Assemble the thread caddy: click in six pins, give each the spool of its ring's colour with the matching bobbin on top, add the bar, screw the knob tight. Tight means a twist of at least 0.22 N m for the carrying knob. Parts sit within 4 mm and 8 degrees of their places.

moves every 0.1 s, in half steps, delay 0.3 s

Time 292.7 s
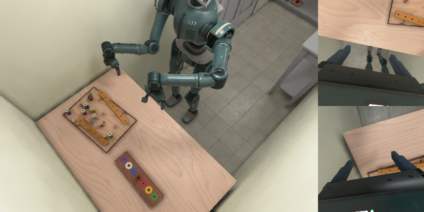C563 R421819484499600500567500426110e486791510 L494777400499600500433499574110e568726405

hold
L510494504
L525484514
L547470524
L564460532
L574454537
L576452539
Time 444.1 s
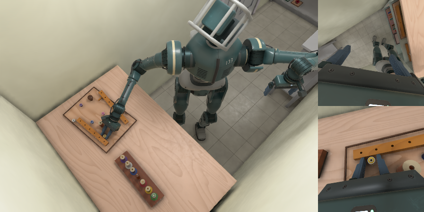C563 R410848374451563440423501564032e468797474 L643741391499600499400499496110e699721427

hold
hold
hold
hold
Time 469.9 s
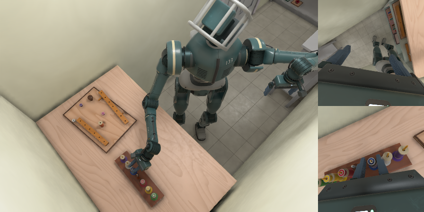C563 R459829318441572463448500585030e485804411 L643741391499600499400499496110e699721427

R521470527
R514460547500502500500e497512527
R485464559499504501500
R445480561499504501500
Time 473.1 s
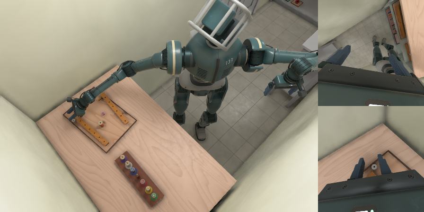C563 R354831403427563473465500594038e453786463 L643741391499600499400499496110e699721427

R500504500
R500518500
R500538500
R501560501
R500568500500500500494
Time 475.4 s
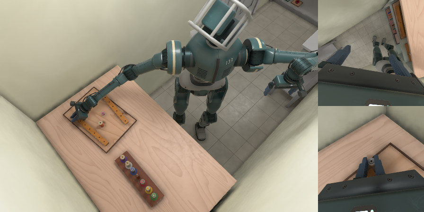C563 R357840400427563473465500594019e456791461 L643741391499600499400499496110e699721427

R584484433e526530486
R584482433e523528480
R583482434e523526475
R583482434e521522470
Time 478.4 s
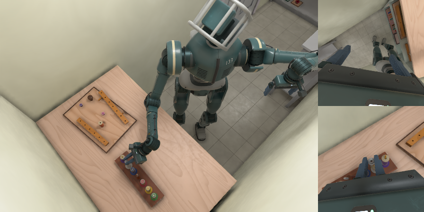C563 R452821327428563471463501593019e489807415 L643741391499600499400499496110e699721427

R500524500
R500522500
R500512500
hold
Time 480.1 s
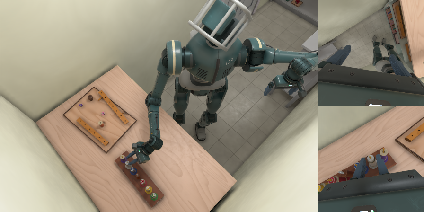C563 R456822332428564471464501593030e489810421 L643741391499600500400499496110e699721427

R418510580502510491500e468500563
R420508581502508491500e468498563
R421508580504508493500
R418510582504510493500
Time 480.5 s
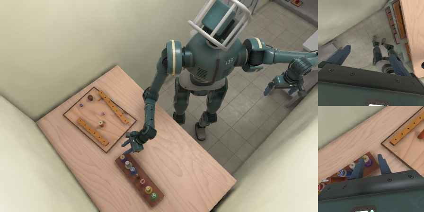C563 R443822349430568477469500595038e483811433 L643741391499600499400499496110e699721427

R420510581502510491500
R421510580501508493500
R420510581501508493500
R421508580502508491500e487488542
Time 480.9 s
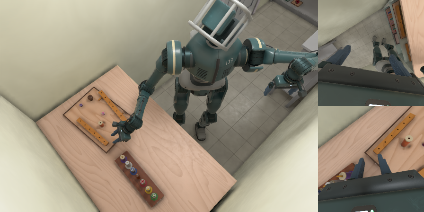C563 R426824366434573483475500597038e477809446 L643741391499600499400499496110e699721427

R420508581502510491500e488488535
R422510581502510491500e486486533
R422510581501508493500e482484532
R422510581501508493500e480482528
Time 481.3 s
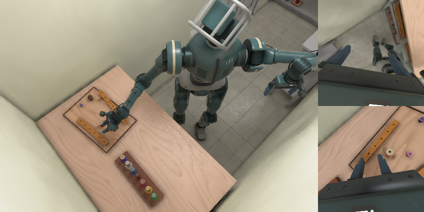C563 R409826383437577487481501598038e473806455 L643741391499600499400499496110e699721427

R422510581501508493500e479480521
R421508580502508491500e477478517
R421508580501508493500
R422510581501510493500
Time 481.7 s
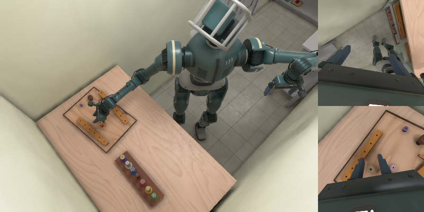C563 R392828400442581492488501599038e469803462 L643741391499600499400499496110e699721427

R424508579501510493500
R425506575501508493500
R432506568501506493500
R449506551501506496500
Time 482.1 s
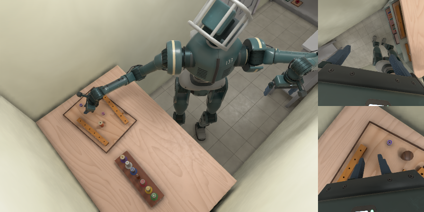C563 R375831418446584496494501600038e463797464 L643741391499600499400499496110e699721427

R468504533501504499500
R484502518
hold
hold
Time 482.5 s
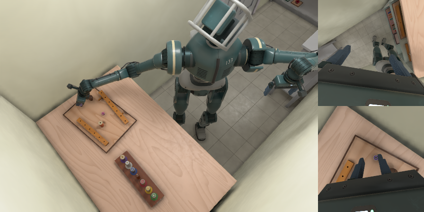C563 R363832430450587499499501600038e457791464 L643741391499600499400499496110e699721427

hold
hold
hold
R500512500
R500526500
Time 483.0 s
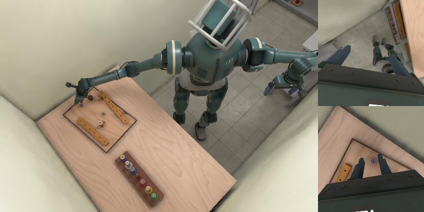C563 R361832432450587499499500600038e457790464 L643741391499600499400499496110e699721427

R500546500e506512487
R500558500e508514483
R500558500e505510486
R500550500500500500494e502508489
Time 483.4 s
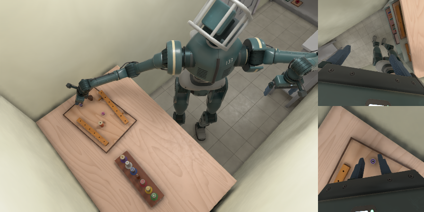C563 R361837432450587500499500600038e457792463 L643741391499600499400499496110e699721427

R500534500
R500522500
hold
R500502500
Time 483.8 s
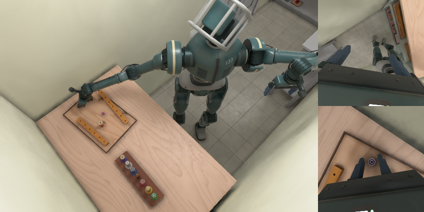C563 R362848432450587500499500600032e458794460 L643741391499600499400499496110e699721427

hold
R500500500500500500485
hold
hold
hold
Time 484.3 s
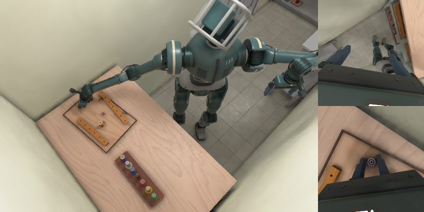C563 R361849432450587500499500600032e458794460 L643741391499600499400499496110e699721427

hold
R500500500500500500496
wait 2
R501484499
R505468494
R523458475500496500500
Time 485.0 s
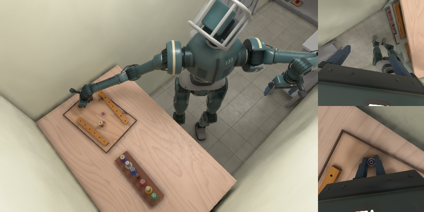C563 R361849432450587499499500600020e458794460 L643741391499600499400499496110e699721427

R541460451500492500500
R557470433500488500500
R565478421500488497500e524524494
R570482418500486497500e523524486
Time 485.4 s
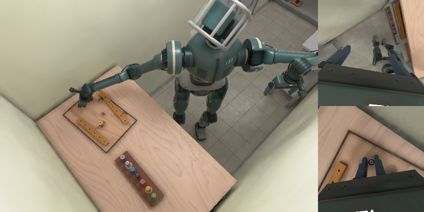C563 R366841426450587498496500600020e460795462 L643741391499600499400499496110e699721427

R570480415500486500500
R570482415500486500500
R569482417499488499500
R569482417499486499500
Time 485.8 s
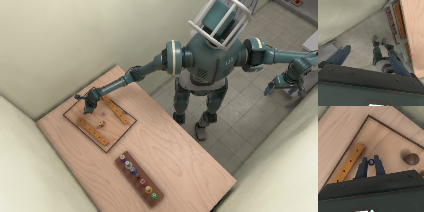C563 R380837409451587493486500599020e465800460 L643741391499600499400499496110e699721427

R569482417500486500500e508512470
R570482418500486500500e508512464
R570482418499486499500e506508463
R569482417499486499500e503504460
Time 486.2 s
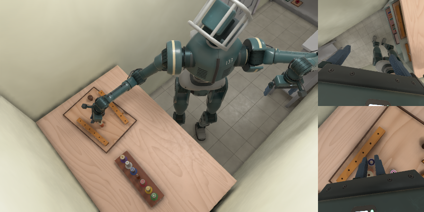C563 R395833392451587489477500597020e467802456 L643741391499600499400499496110e699721427

R570480415500486500500e503504454
R570480418500488500500
R570480418500488500500
R569482417500486500500
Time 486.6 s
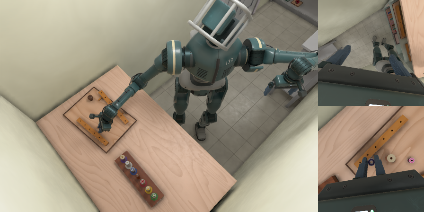C563 R410828374453587483467500594020e468803447 L643741391499600499400499496110e699721427

R569482417499486499500e511498440
R570482418500486497500e516498437
R570482418501486499500e518496435
R566486423500488500500e518494438
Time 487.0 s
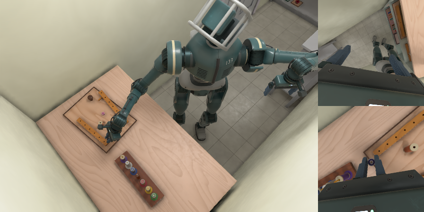C563 R425824356454587479458500591020e469803436 L643741391499600499400499496110e699721427

R560488430499488499500e520494445
R544492448499490499500
R531496466500494500500
R515498484
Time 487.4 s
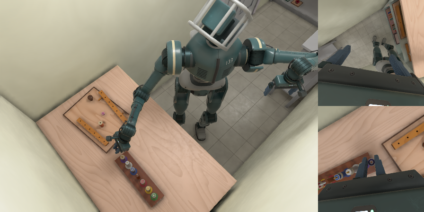C563 R439821340457587475450500587020e473802422 L643741391499600499400499496110e699721427

hold
hold
R499510501
R500518500
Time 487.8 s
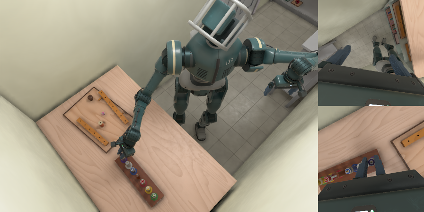C563 R443820335458587474448500585020e474801419 L643741391499600499400499496110e699721427

R500522500
R500520500
R500522500
R500524500
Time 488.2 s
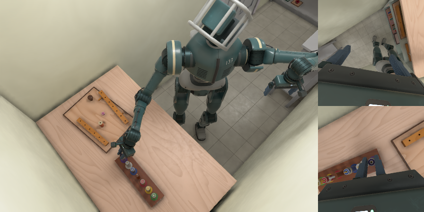C563 R443823335458587474448500585020e475802419 L643741391499600499400499496110e699721427

R500522500
R500520500
R500512500
hold
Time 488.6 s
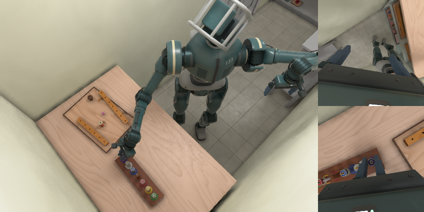C563 R443828335458587474448500585020e475803421 L643741391499600499400499496110e699721427

hold
R500500500500500500510
hold
hold
hold
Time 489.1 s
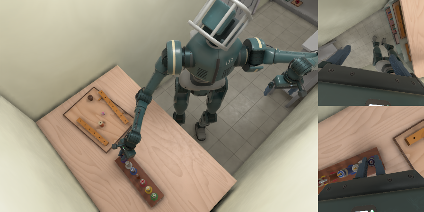C563 R443829335458587474448500585020e476803421 L643741391499600499400499496110e699721427

R501498501
R512488508
R524476519
R533466538500506497500
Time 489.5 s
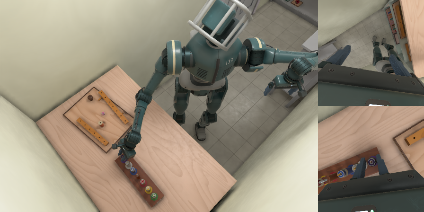C563 R443829335458587474448500585030e476803421 L643741391499600499400499496110e699721427

R530464556501514496500e511516521
R510480570504524493500e511516523
R485500577507532490518e507512528
R471510581506536487500
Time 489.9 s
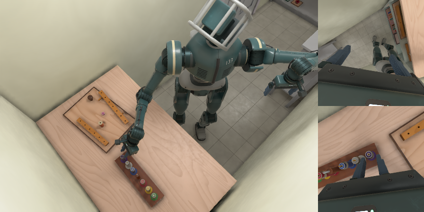C563 R449823343458587476452501588030e477805425 L643741391499600500400499496110e699721427

R469512582505538486500
R469512582504538487500
R471510581504536487500
R472510579502536486500
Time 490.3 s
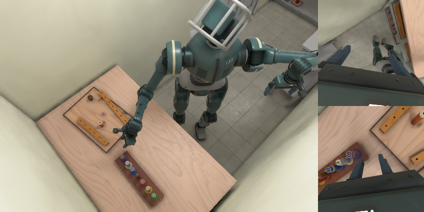C563 R444824360462592489475501597048e478808431 L643741391499600499400499496110e699721427

R472512579502536486500e477494549
R472510579501536487500e451478569
R472508579501538487500e450472574
R473508578498538487500e470480564
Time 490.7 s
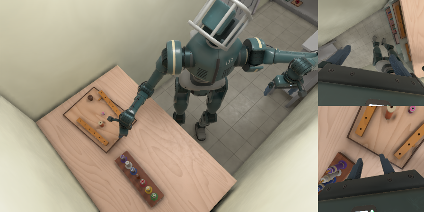C563 R438826377470595500502501600048e476809440 L643741391499600500400499496110e699721427

R472510577498536487500e485486559
R472510577496536486500e499492552
R472510577495536488500e506494548
R475510576495536488500e503492554
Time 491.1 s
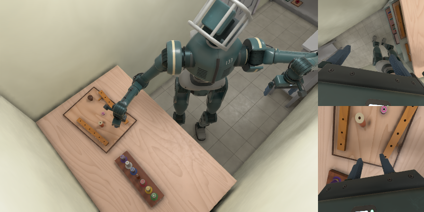C563 R432828394480598506529500596048e469804454 L643741391499600500400499496110e699721427

R473510575495536488500e496484558
R472510574494536489500e496478561
R471508571492534491500e498474560
R475508567492532491500e498472560
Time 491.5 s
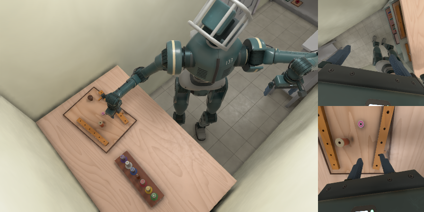C563 R426830410491599506554500584048e470802466 L643741391499600500400499496110e699721427

R479508556494528492500e497470554
R484506542496522496500e498476538
R489502528497514497500e500484524
R495502514e501494511
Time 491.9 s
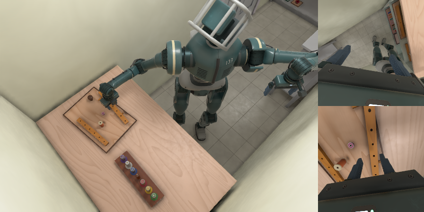C563 R421832424499600501572500569048e469796478 L643741391499600499400499496110e699721427

Re499498504
R500500500500500500500
hold
R500502500
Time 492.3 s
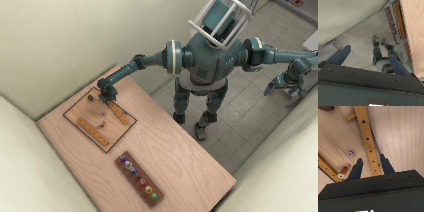C563 R420833428501600500576500565048e469794481 L643741391499600499400499496110e699721427

R500520500e499494507
R500540500e498488514
R499558499e503496508
R499568499500500500494
R500556500
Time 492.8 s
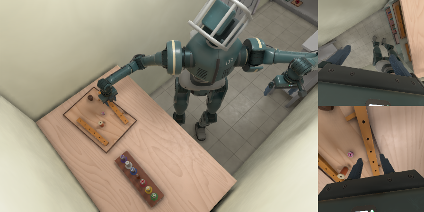C563 R420835428501600500576500565048e469793483 L643741391499600499400499496110e699721427

R501536501
R500516500
R500506500
hold
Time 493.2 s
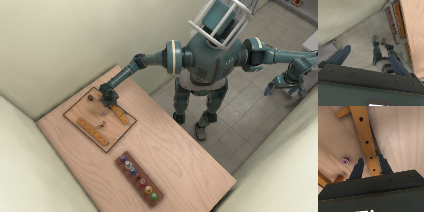C563 R419847428501600500576499565042e470795483 L643741391499600499400499496110e699721427

R500500500500500500482
hold
hold
hold
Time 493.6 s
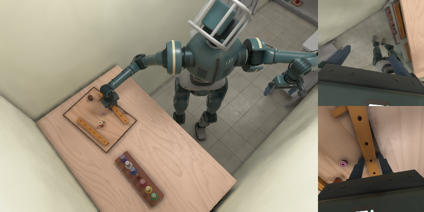C563 R420849428501600500576500565042e471795482 L643741391499600499400499496110e699721427

hold
hold
R500498500500500500494
hold
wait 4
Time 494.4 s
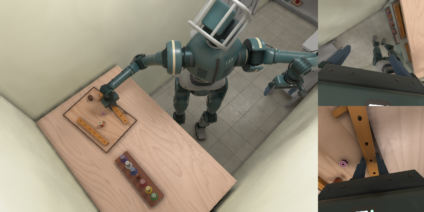C563 R420849428501600500576499565030e471795482 L643741391499600499400499496110e699721427

R500484497
R502468491
R515460468
R529460443
R539466420
R544476408e467494459
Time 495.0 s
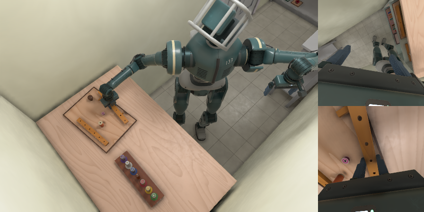C563 R421843425501600500576500565030e469794482 L643741391499600499400499496110e699721427

R547482402e461488454
R548482404e453478450
R547480405e457480443
R547480405e455472436
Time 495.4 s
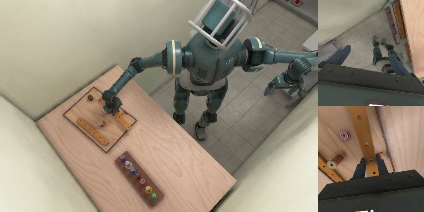C563 R430838406500600500576499565030e463793473 L643741391499600499400499496110e699721427

R547480402e462476428
R546482404e476488419
R547482402499498499500e478484413
R547480402e479476412
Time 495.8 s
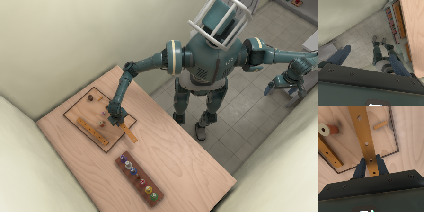C563 R440833386500600501576499565030e453788459 L643741391499600499400499496110e699721427

R546480404
R547480405
R548480404
R547480402
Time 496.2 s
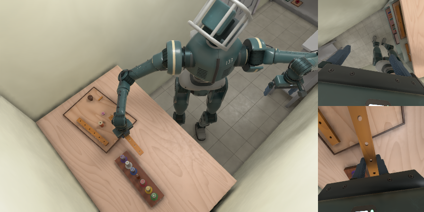C563 R449829366500600501576499565030e450785440 L643741391499600499400499496110e699721427

R547482402
R548480404
R548480404
R546480404
